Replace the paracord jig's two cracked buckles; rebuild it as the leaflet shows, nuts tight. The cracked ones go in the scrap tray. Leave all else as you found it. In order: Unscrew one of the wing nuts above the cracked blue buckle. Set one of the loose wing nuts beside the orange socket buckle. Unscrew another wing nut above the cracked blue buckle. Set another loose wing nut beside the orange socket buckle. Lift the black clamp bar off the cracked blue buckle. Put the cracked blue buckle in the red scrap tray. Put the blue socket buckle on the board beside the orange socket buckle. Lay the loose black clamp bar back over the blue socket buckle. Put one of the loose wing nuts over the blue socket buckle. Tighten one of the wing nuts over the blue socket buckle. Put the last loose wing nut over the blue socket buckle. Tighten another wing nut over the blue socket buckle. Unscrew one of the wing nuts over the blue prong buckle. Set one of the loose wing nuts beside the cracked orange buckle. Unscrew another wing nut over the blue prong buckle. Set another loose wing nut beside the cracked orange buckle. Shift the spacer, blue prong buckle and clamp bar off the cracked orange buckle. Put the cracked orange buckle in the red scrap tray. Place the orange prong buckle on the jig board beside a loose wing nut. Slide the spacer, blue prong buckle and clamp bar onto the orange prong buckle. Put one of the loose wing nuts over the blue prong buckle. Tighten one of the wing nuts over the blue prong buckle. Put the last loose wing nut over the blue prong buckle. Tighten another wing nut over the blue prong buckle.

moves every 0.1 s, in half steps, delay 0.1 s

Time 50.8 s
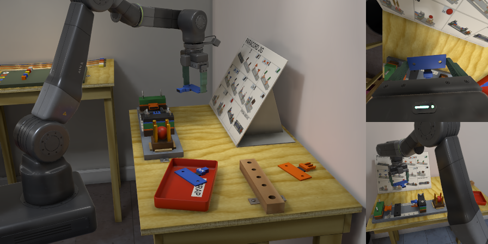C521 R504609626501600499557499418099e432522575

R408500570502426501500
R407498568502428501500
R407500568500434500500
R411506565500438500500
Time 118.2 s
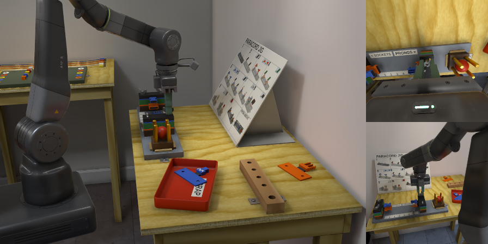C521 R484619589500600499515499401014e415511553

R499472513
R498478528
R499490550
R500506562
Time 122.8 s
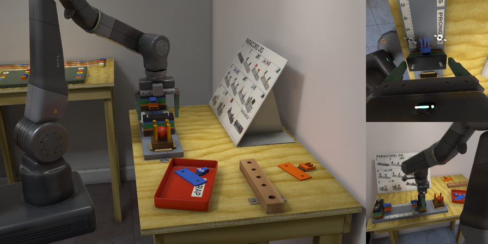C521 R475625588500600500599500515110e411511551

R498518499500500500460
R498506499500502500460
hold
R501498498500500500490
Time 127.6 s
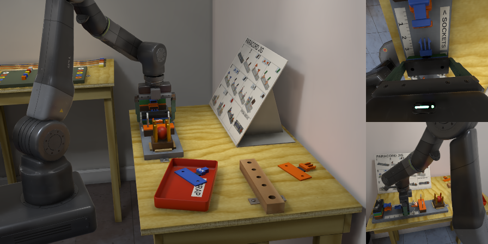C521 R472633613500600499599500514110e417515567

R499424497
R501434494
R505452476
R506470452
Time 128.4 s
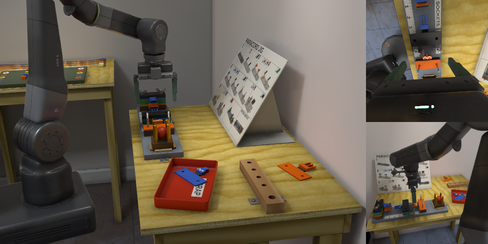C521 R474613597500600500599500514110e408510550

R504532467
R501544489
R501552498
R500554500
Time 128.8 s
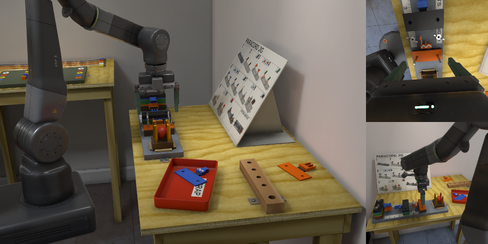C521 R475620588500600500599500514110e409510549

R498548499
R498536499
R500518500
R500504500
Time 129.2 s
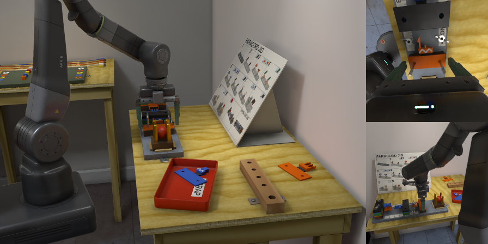C521 R475630588500600499599500514110e414512554

hold
hold
R498498499501500498483
hold
hold
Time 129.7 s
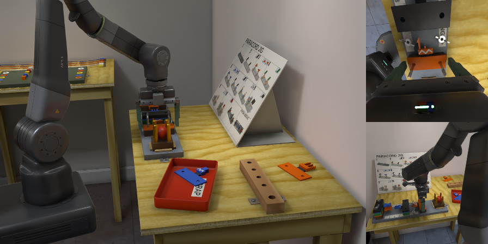C521 R475631588501600500599500514110e414512554

R501500498
hold
hold
hold
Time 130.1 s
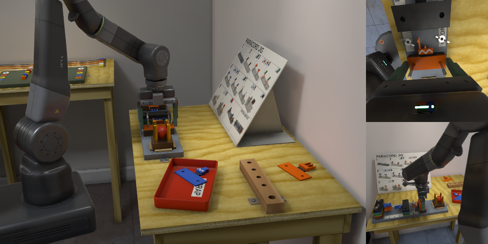C521 R475631588501600500599499514099e414512554

hold
R498488499
R498474499
R500462500
R500454500
R498450499
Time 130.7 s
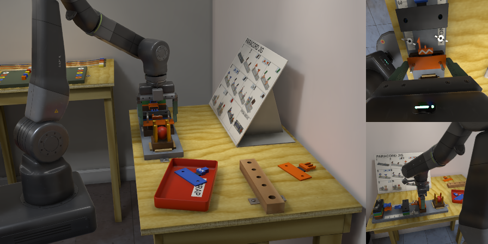C521 R475626588501600500599499514099e411511552

R498452499
R498460499
R501470498
R501484498
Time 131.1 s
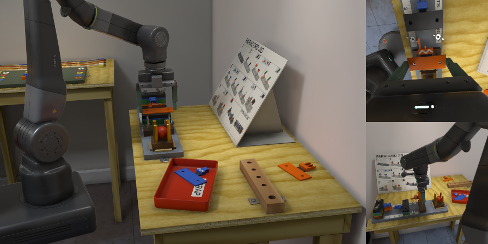C521 R475616588501600500599499514099e407510547

R500494500
hold
hold
R501490487500514500500
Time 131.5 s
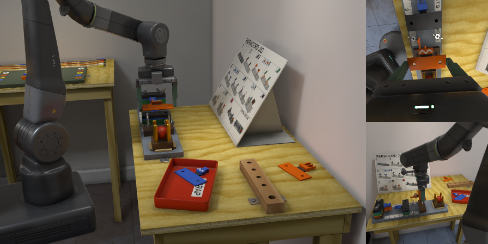C521 R475614588501600500599499514099e406510547

R504482471500530500500
R511482443500538500500
R517486415500540500500
R520490395500542500500
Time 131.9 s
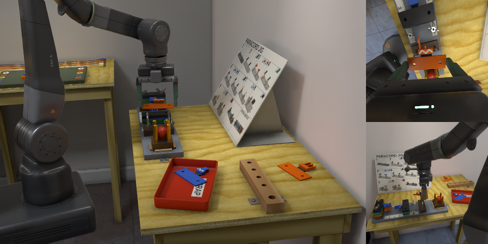C521 R476611581500600500600500496099e404509544

R522496385500546500500
R521498382499550502500
R521500382497552501500
R523500383498554499500
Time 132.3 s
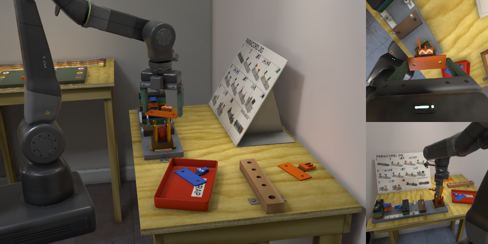C521 R481610557500600501592501461099e401509539

R523500383498556499500
R523500383497556501500
R523502383497554501500
R523504383498552499500
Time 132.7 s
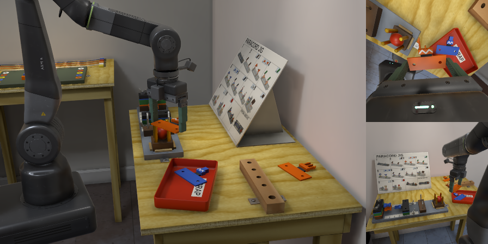C521 R486610532500600501568501427099e404509538

R522512385498550499500
R520530399498546499500
R517550415497542501500
R511570441497540501500
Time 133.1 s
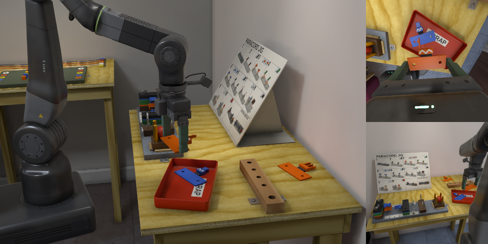C521 R491613507500600501536501407099e414510534

R507580466498536499500
R502566486498526499500
R500544496500514500500
R499520502
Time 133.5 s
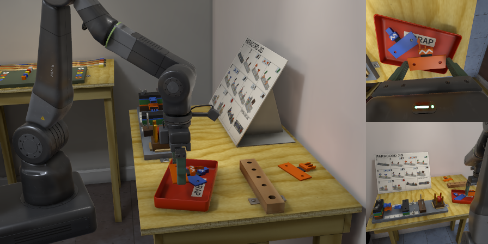C521 R493630498499600500509500400099e428514530

hold
R499498502
hold
R497502501
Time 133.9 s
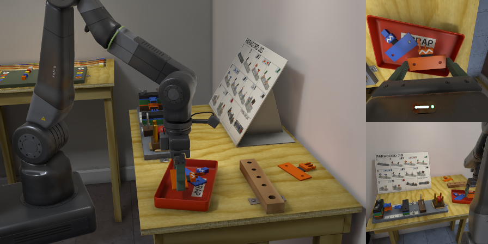C521 R493631498499600500509500400099e429514530

R497512501
R497524501
R497534501
R497538501
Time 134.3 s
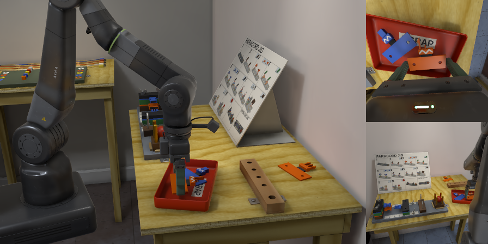C521 R493635498499600500509500400099e430515529

R498528499
R498514499498502499510
R499504502498502499506
hold
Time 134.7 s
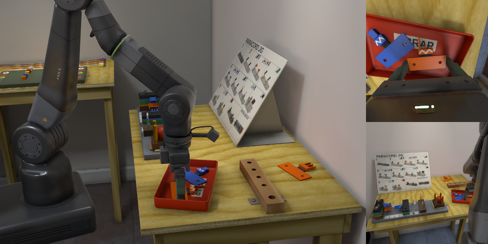C521 R493640498500600499508499400099e434516528

hold
R497502501
hold
R497500501500500500500
hold
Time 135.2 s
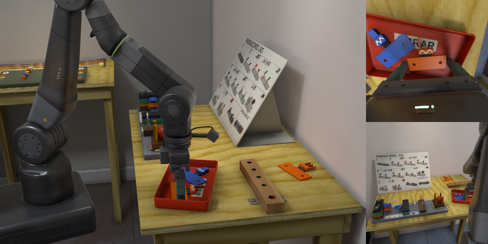C521 R492640498500600500508500400105e434516528

hold
R497482501
R499462502500500500505
R502434501500498500500
R505414502500496500500
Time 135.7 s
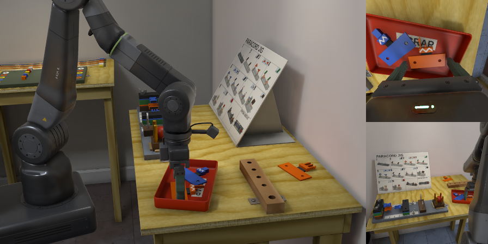C521 R492637498500600500508500400105e432515529

R521410507500494500500
R542420515500492500500
R571440524500490500500
R593458532500488500500
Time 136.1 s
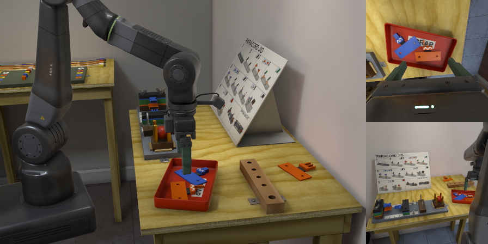C521 R498618499500600500512500401110e424513531

R609478537500488500500
R615492537500488500500
R617500538500486500500
R615500537501486498500
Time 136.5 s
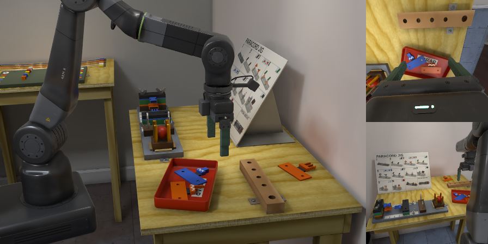C521 R521612507499600500521500402110e439518532

R615500537501486498500
R615500537501486498500
R614504539501486498500
R610510537499488497500
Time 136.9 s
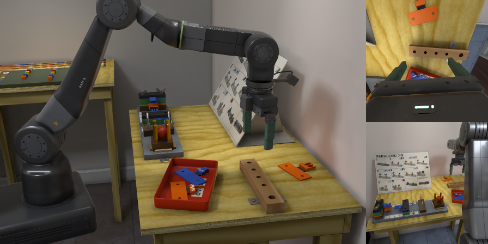C521 R547612515499600500532500405110e460530535

R598530532499490497500
R581550526501490498500
R555568519501490498500
R530578512501490498500
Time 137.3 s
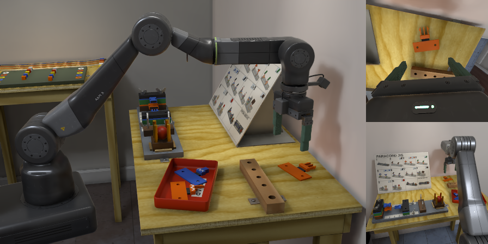C521 R569619522499600500540500408110e479548538

R511566505
R502544501
R498518499
R497504501
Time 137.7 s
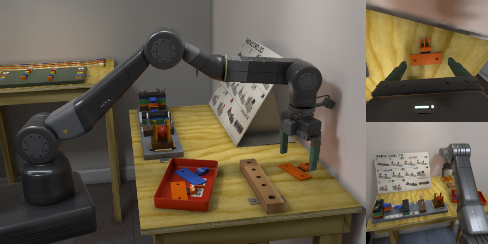C521 R574634524500600500544500410110e484555538

R497498501
hold
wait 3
R497496503
hold
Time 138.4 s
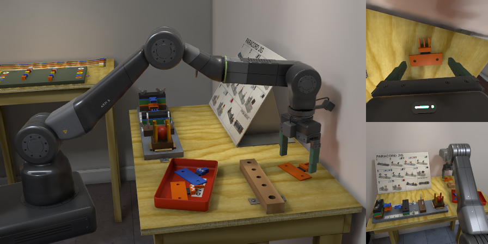C521 R573634524500600500544500410110e484555538

hold
hold
R493500501
R488506501500502500500
R490518502
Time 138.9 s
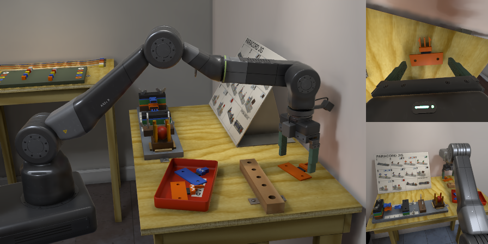C521 R573635524500600500544500410110e484554539

R497528501
R499526502
R497518501
R497508501
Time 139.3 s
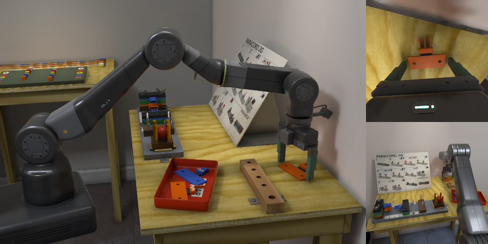C521 R572640524500600500543500410110e484555539

R497502501
hold
hold
R497498501498500499483
hold
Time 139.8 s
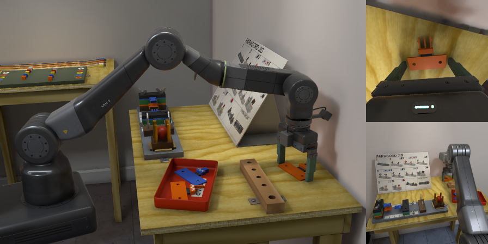C521 R572641524500600500543500410110e485555539

R497498501500500500500
hold
hold
hold
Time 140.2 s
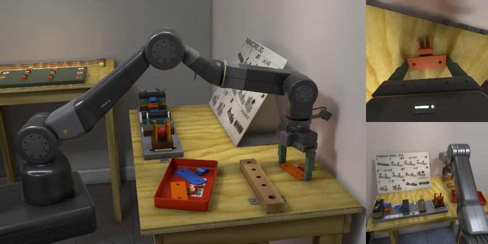C521 R572641524500600500543500410099e485555539

R497482501
R497462501
R497434501500494500500
R494412504500488500500
R481400513500482500500
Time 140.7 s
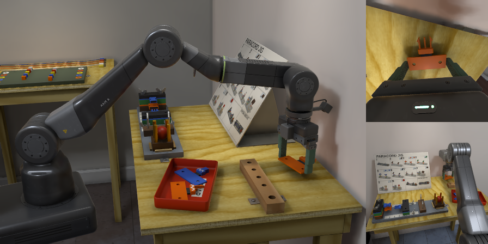C521 R572634524500600500545500411099e483553539

R466402522500478500500
R449418534500476500500
R433440544500474500500
R418462555500470500500
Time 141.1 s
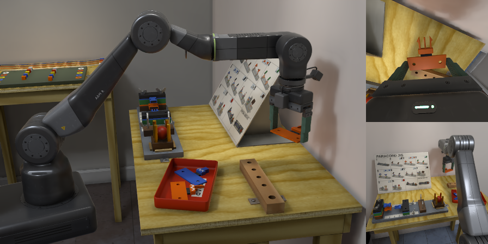C521 R565613529500600500558500419099e474542541

R404480561500468500500
R399492566500468500500
R399496566499466502500
R399498566499466502500
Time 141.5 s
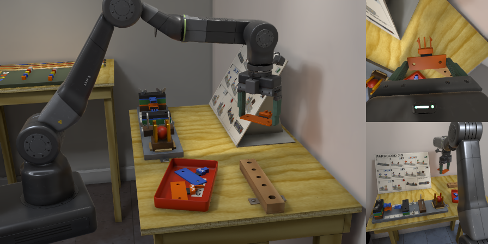C521 R546608542501600500576499435099e455527546

R398498565502464501500
R397498567502464501500
R398498568500464500500
R399498566500464500500
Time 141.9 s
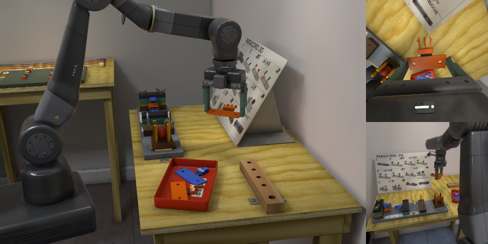C521 R523608556500600500591500458099e437517549

R398498565500466500500
R398498565501468503500
R399498566501470503500
R400502564502472501500
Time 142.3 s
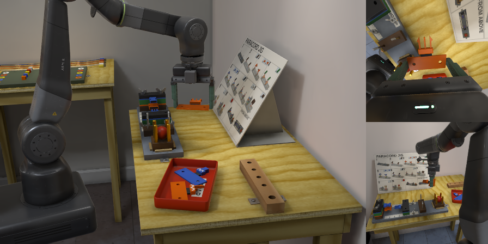C521 R501608571501600500599499484099e419512549

R403506563500474500500
R415516556500474500500
R434526543501476503500
R462530525501484503500
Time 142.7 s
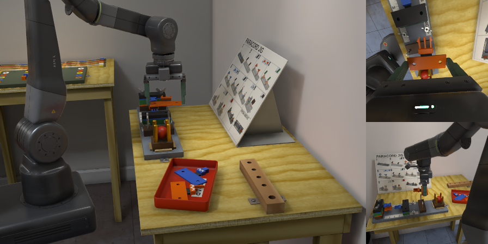C521 R480610585501600499600499505099e407510546

R486528511502490501500
R497516503502494501500
R500504500
hold
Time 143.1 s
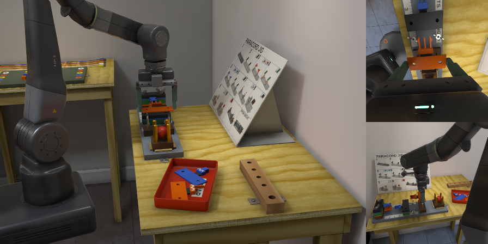C521 R475616588500600500599500514099e407510547

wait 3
R501500498
hold
hold
R500500500
hold
hold
R498502499
R499506497
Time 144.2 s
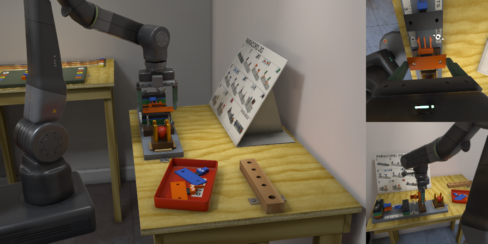C521 R475616588500600500599500514099e407510548

R501508498
R500508500
R500506500
R498506499
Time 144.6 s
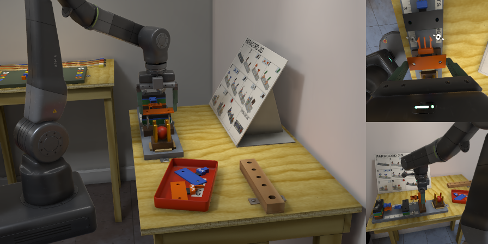C521 R475618588500600500599500514099e408510548

hold
hold
hold
R500518500
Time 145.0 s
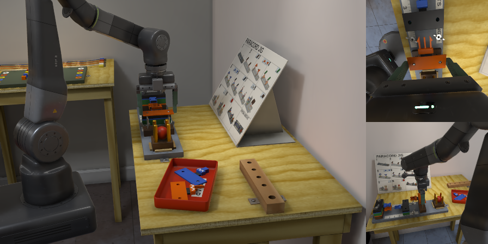C521 R475619588500600500599500514099e408510549

R500536500
R500542500
R499538497
R499530497
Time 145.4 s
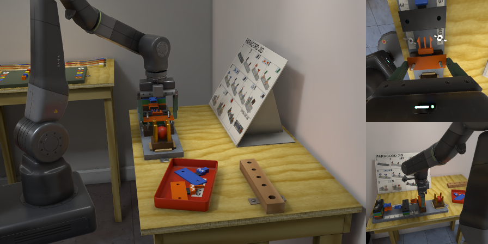C521 R475625588500600500599500514099e411511551

R500524500
R500516500
R498508499500498500511
hold
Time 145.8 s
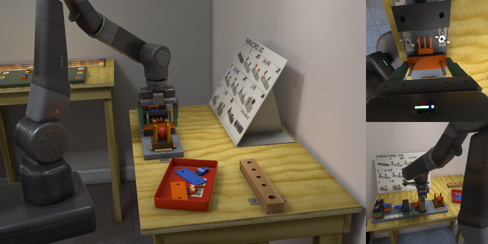C521 R475631588500600500599500514099e414512554

R498500499500500500500
R500500500
hold
hold
hold
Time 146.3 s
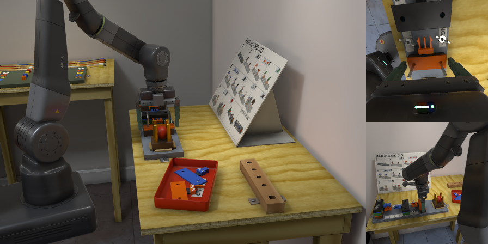C521 R475631588500600500599500515110e414512554

R500482500
R500462500
R499440497
R498428499500500500495
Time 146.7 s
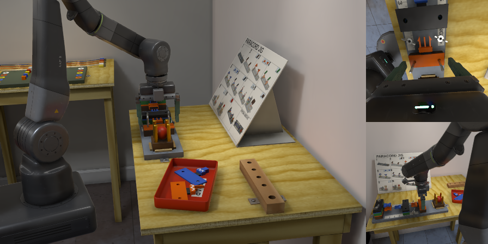C521 R475626588500600500599500515110e412511552

R498436510
R495454524
R491474558
R487488586
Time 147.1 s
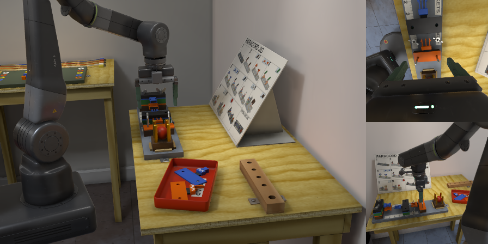C521 R475613592500600500599500515105e407510548

R486502593
R488514580500502500500
R492530551
R496542522
